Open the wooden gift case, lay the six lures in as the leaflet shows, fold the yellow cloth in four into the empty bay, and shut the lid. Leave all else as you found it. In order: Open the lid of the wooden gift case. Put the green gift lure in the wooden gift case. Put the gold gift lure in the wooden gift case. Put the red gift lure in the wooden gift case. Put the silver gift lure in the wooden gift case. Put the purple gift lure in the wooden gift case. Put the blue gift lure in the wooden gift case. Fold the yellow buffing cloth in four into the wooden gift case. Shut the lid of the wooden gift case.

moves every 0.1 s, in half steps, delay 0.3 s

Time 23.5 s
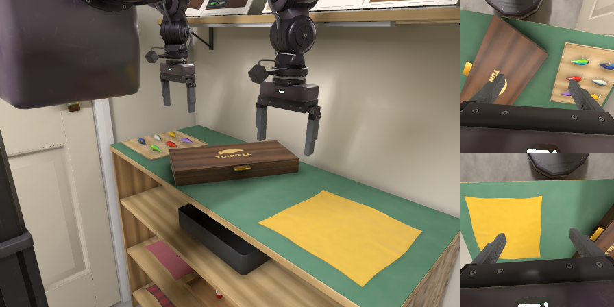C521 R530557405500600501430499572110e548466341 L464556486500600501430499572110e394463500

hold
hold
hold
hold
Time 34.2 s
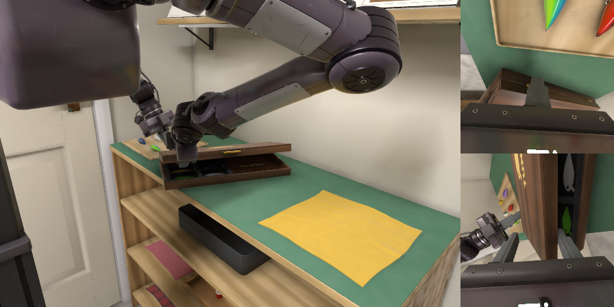C521 R468575456480562576516578440069e544504362 L456592497548585477564485575006e366485491

R486452549492500497500 L465494527511494517500
R484460558492500497500 L467496526510496518500
R482470562492500497500 L470498526507496520500
R482482562492500497500e465484567 L473500523505498522500e526490515
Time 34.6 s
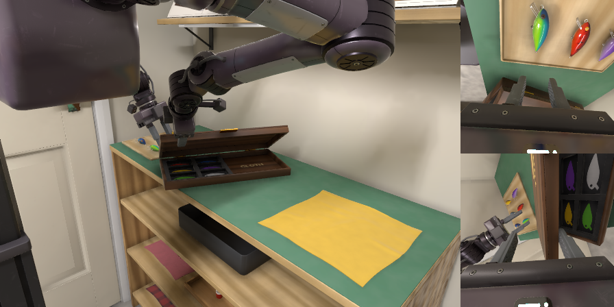C521 R467564462482566573517575436068e543500369 L449589504541590486562484577038e363483490

R484490561493500498500 L473502521505500525500
R483494560493500498500 L472502519502502527500
R483504557492498497500 L476502515501502526500
R484510556492498497500 L483500511501502520500
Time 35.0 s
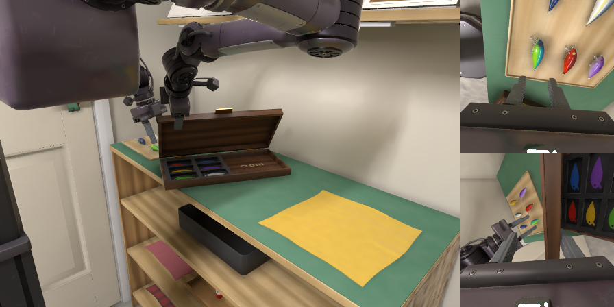C521 R463558476484571568519570431068e536496384 L442589510527596492562489578038e365482491

R485514550492500497500 L491500505501502510500
R487514543492500497500
R489512533493498498500
R493500519496498498500
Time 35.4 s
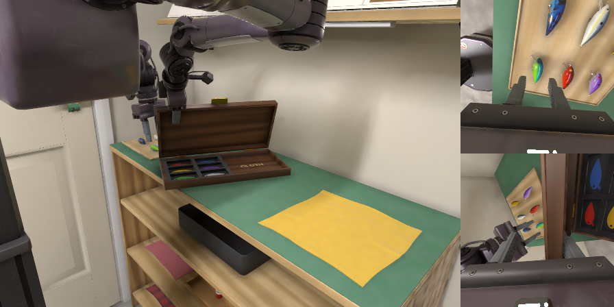C521 R459559490484576563521565427068e527495396 L437590514509599493564499577038e373481494

R504468486
R514440454500502500466
R527448440497506503500
R538470436494512508500e540490466
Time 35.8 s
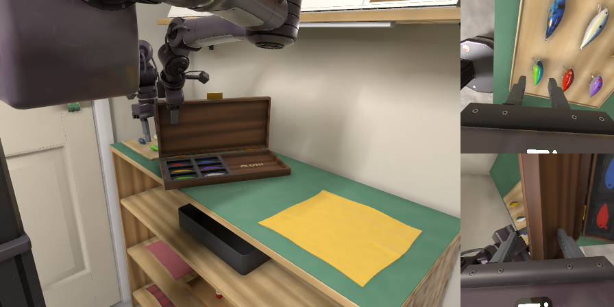C521 R457561498486580558523560423068e520494402 L437590515508599493564500576038e373481494

R551498433490520513500e549502453
R564518430489526518500
R574526421487530519500
R579528414486532520500 L500496497
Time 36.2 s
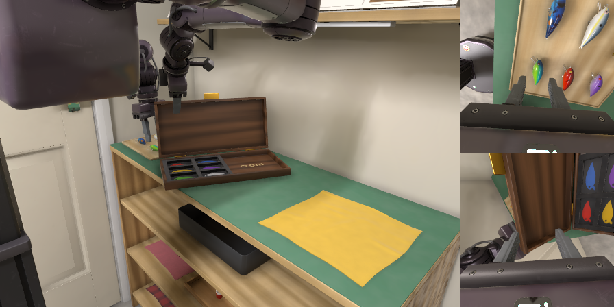C521 R462552487486581557517559421054e527491396 L437590514508599493564500576038e373481494

R567524424489526518500
R555520438490522513500
R556522436489524515500
R566524430487528516500e525504421
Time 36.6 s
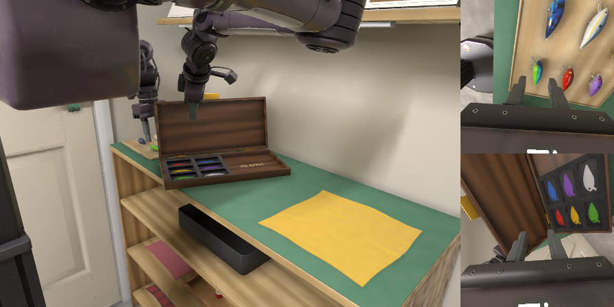C521 R478557470486584553491552415034e539496379 L437590515508599493564500576038e373481494

R570526427486528515500e523498420
R565524429488526513500
R559522434489524512500
R557520438489524512500
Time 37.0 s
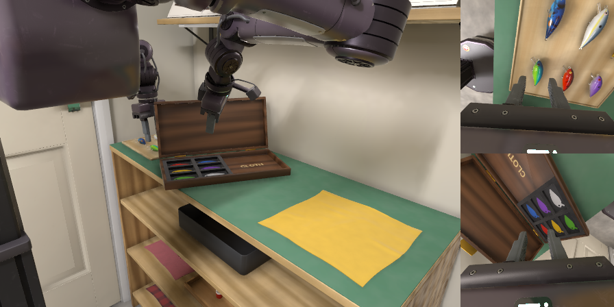C521 R492562456486587548468542415034e546499362 L437590515508599493564500576038e373481494

R565524431488528513500
R571526423486530512500
R562524431488526510500
R553520442489520509500
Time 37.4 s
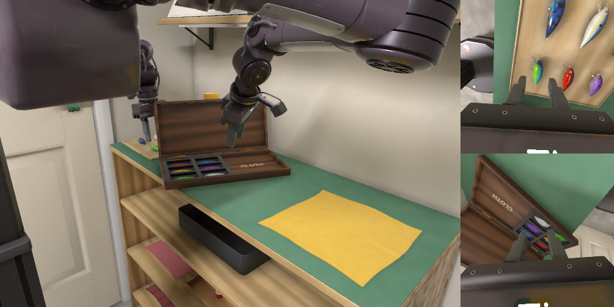C521 R508568439486590542446529421034e548498340 L437590514508599493564500576038e373481494

R562522437488524510500e494484450
R574528424485532510500e492480444
R582530414485534510500
R579530414485534510500
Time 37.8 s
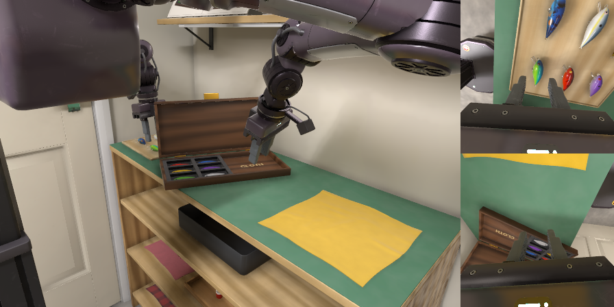C521 R520572426487592537431518430034e548497329 L437590514508599493564500576038e373481494

R565524429488528508500
R547518447490520506500
R525508474494510502500
hold
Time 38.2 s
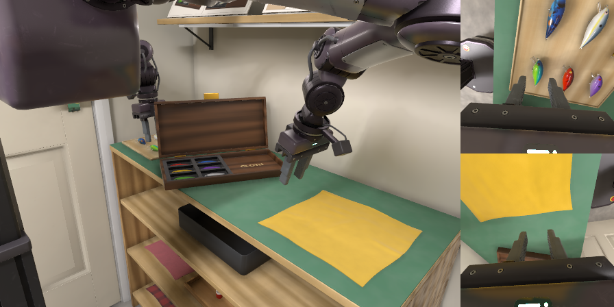C521 R539580407487595529413503451034e544493314 L437590514508599493564500576038e373481494

hold
R499498498500500500500
hold
L499502498
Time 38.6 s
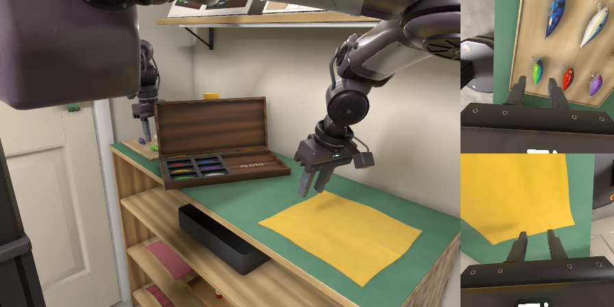C521 R544582402487596527410500457034e544492313 L437590514508599493564500576038e373481494

L497522500500504500500
R497500500 L496542498500508500497
L496540498500506500500
L499528498
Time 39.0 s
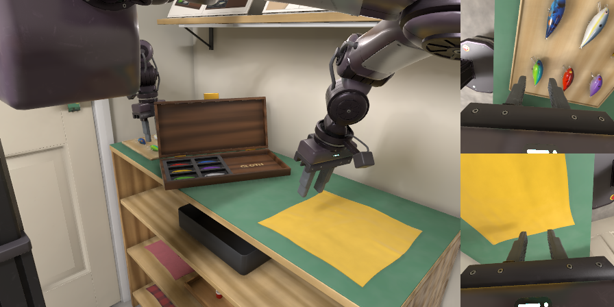C521 R544581402487596527410500457034e544492313 L437590514508599493564500576038e373481494

L499514498
hold
L499498498500500500497
hold
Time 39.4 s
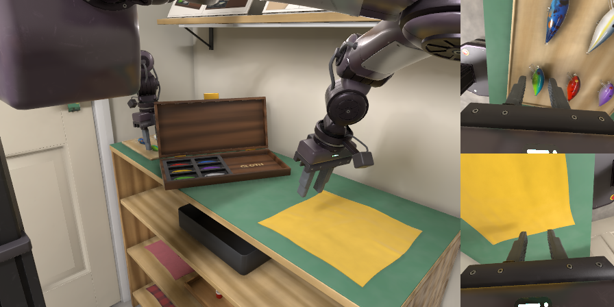C521 R544582402487596526410500457034e544492313 L437598515508599493567500574037e377484495

L502498499500500500497
hold
L499498498500500500497
hold
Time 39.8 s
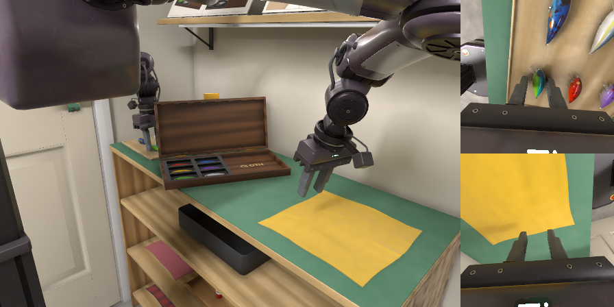C521 R544582402487596527410500457034e544492313 L437599515508599493567500574032e377484495

L499498498502500499497
L499498498
L499498498500500500497
L499492498
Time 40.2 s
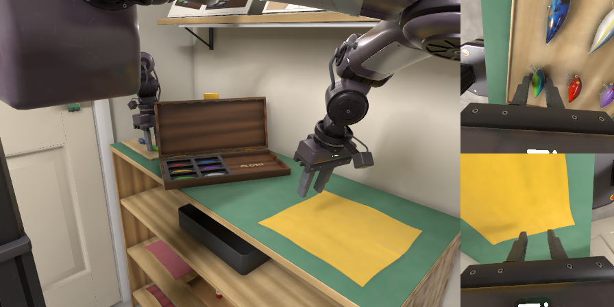C521 R544582402487596527410500457034e544492313 L437599515508599493567500574023e377484495

L495458497500496500497
L482426492501488502500
L449448480501468502500
L419490464500446503500
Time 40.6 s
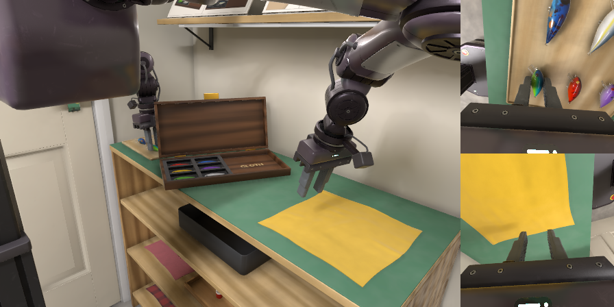C521 R544582402487596527410500457034e544492313 L437598515508599493567500574020e376484495

L417512442500434503500
L438514424500434503500
L485504405500444503500
L529494389500456503500
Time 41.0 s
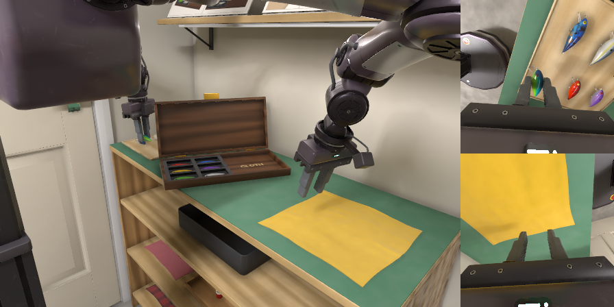C521 R544582402487596527410500457034e544492313 L427589510508600496547500588020e362481489

R503500497 L553490384500464500500e541500526
L560488386500468500500
L563486389500470500500
L567488390498472501500
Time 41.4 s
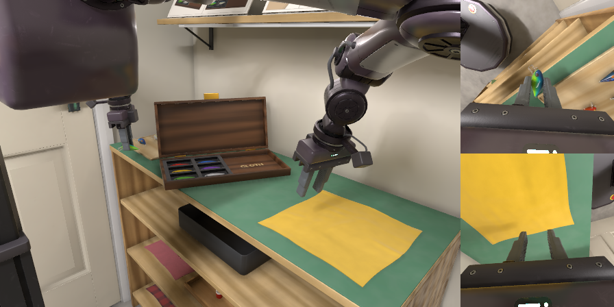C521 R544582402487596527410500457034e544492313 L424590487507600500503500600020e356482486

L584488410500478500500e647516546
L602490431500482500500e663510534
L617494455499488498500
L617498474
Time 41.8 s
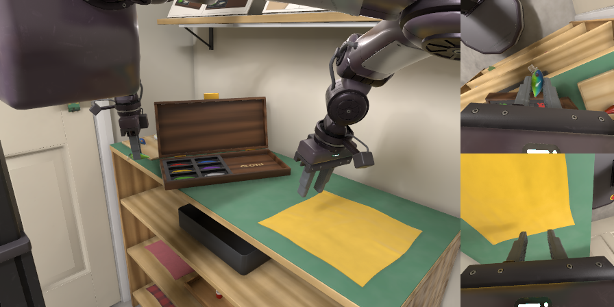C521 R544582402487596527410500457034e544492313 L437588465507600501483500599020e372484494

L588516486
L551532496
L521524500
hold
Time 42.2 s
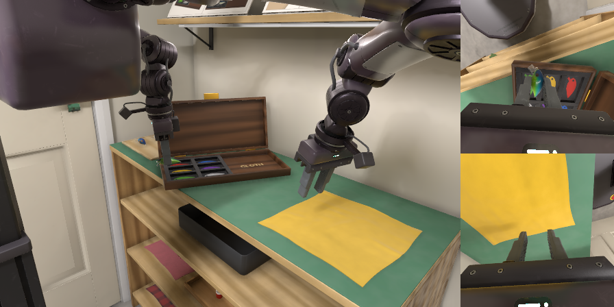C521 R544582402487596527410500457034e544492313 L462587455507600502475500597020e405487498

hold
L497500500
L497502500
L494516500
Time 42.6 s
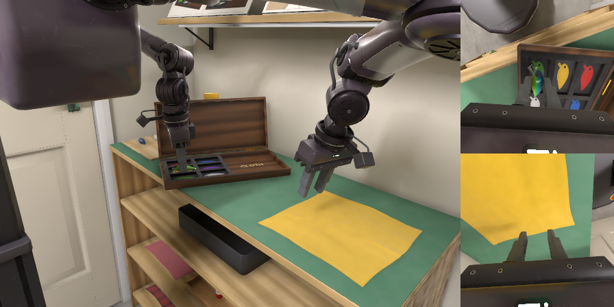C521 R544582402487596527410500457034e544492313 L469591454507600502475500597020e413490496

L494528500500498500508
L494524500e506508498
L497512500
hold
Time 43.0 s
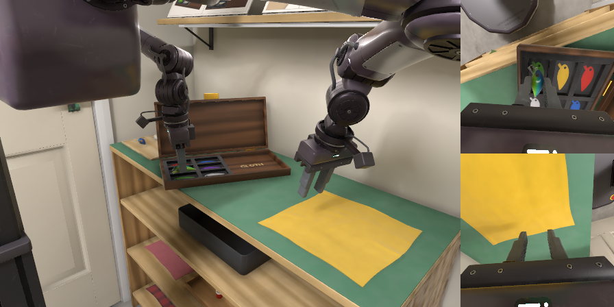C521 R544582402487596527410500457034e544492313 L469593454508600502475500597020e412491496

hold
hold
hold
hold
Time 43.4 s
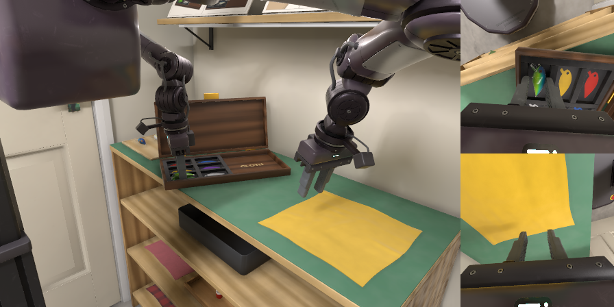C521 R544582401487596527410500457034e544492313 L468596454507600502474500597028e413492496

hold
L488460502
L471426503
L429444506500502500500
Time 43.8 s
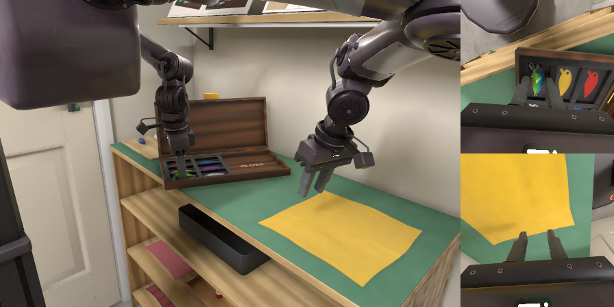C521 R544582402487596527410500457034e544492313 L468596454507600502474500596027e413492496

L388482511e393482510
L376502530500508500500e366484497
L384508552501518502500e351486483
L400512577503526503500e359484468
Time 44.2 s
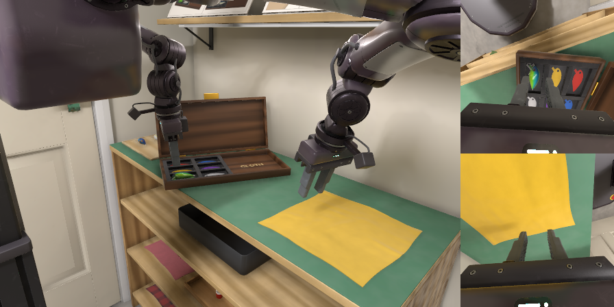C521 R544582401487595527410500457034e544492313 L458586455507600502475500597028e397486498

L419512596503534503500
L431512607501538504500
L437512611501540504500
L443510615503542503500
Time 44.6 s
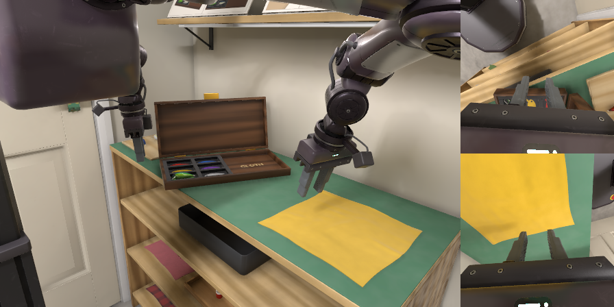C521 R544581402487596527410500457034e544492313 L436588466507600502486499599028e372483494

L450508617504544505510
L475504619504546505500
L505500622504548505500
L536494616503550503500e575490544
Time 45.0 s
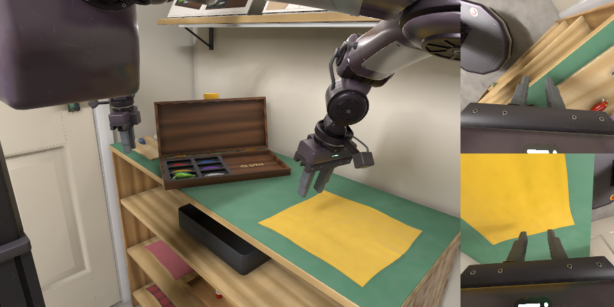C521 R544582402487596527410500457034e544492313 L422590491505600501517498599028e355482485

L559490610503550503500e600490549
L568486607504548505500e613490546
L571488602502546506500
L570486601503544503500
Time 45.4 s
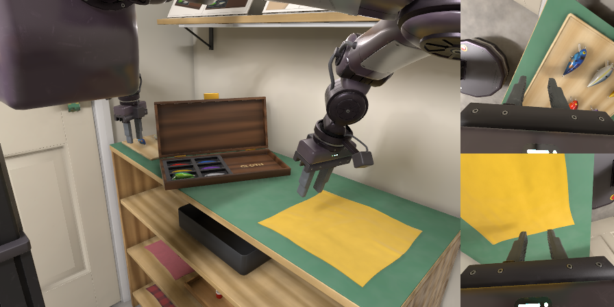C521 R544582402487596526410500457034e544492313 L422591518503600501551498586038e363481490

L565490594503542503500
L551500578503534503500
L536512551501524502500
L516512525501512502500
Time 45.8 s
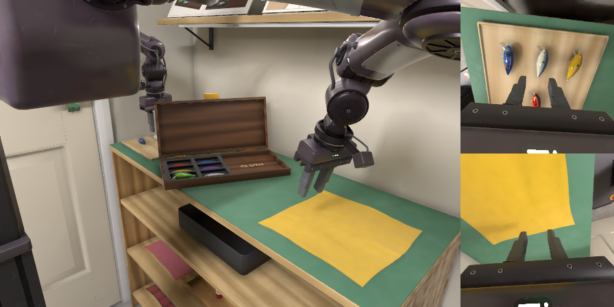C521 R544582402487596526410500457034e544492313 L438588542500600502578499562038e389480498

hold
hold
L495498497502500499500
hold
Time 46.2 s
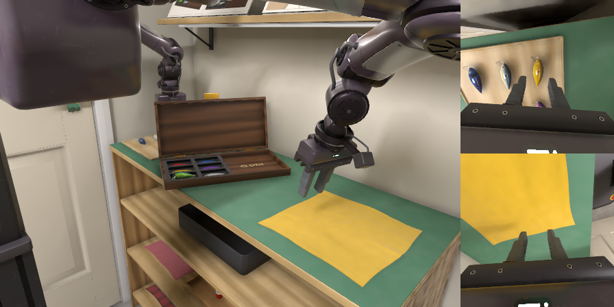C521 R544582402487596526410500457034e544492313 L447590554498600502589501546038e409485497

hold
L498522501500498500500
L497542503500498500497
L497542500
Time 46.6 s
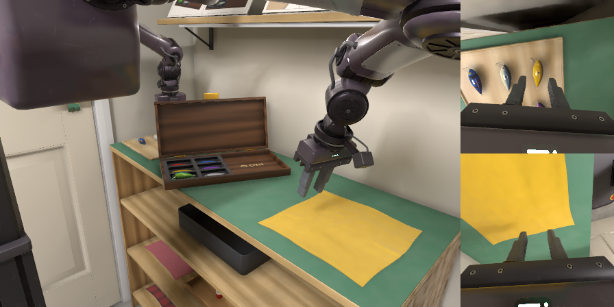C521 R544582402487596527410500457034e544492313 L446590554499600503589500546038e408485497

L499528498
L497512497500500500497
hold
L497498497502500499497
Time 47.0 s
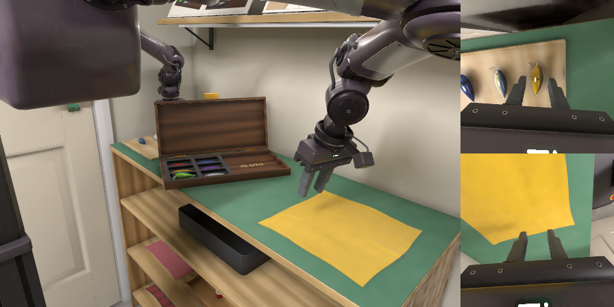C521 R544582402487596526410500457034e544492313 L446597555499600502588500547034e412491496

hold
L497496497501498502497
hold
L499498496500500500497
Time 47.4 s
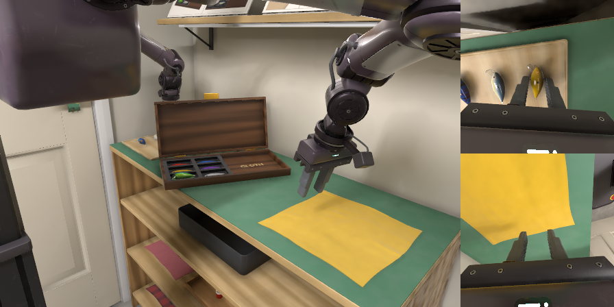C521 R544582402487596527410500457034e544492313 L446599555499600502588500547028e413492496

hold
L497498497500500500497
hold
L496492495500500500497
